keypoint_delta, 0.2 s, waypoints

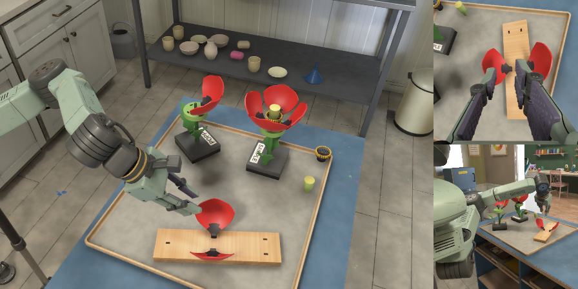R -57 632 488, 60 79 11, -10 21 -97, 26. Base. Camera 816, 0 70 72, 100 0 0

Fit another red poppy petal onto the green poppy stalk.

R503521444496497513495504514 B500500500
